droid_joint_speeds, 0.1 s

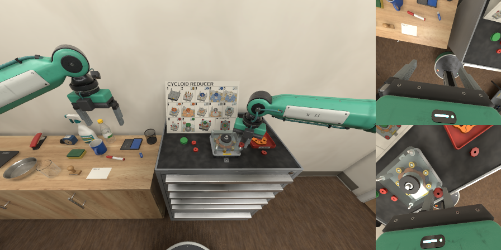R joints 108 54 -109 116 -82 81 -96, 515 -249 100, 0 1 -100, -40 -92 -1, 23. L joints 102 59 -80 112 104 -106 55, 510 305 237, 0 0 -100, 0 -100 0, 110. Torso joints 690. Base. Camera 140 -1 531, 76 -1 -65, -1 -100 0

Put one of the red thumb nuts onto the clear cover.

[-0.05, -0.01, -0.02, 0.00, -0.05, -0.04, 0.01, 0.89, 0.00, 0.00, 0.00, 0.00, 0.00, 0.00, 0.00, 0.00, 0.000, 0.000, 0.000, 0.00]
